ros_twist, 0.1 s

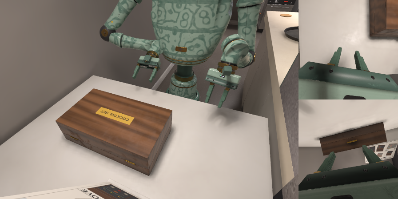R 310 -150 116, 91 -2 -41, 3 100 2, 85. L 413 206 139, 42 -12 -90, -27 -96 0, 40. Base. Camera 965 184 584, -70 -32 -64, -38 92 -5

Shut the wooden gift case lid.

right_twist: {linear: {x: 0.007, y: 0.000, z: -0.002}, angular: {x: 0.00, y: 0.00, z: 0.00}}
right_gripper: {position: 0.085}
left_twist: {linear: {x: 0.005, y: 0.000, z: -0.002}, angular: {x: 0.00, y: 0.00, z: 0.00}}
left_gripper: {position: 0.040}
cmd_vel: {linear: {x: 0.000, y: 0.000}, angular: {z: 0.00}}
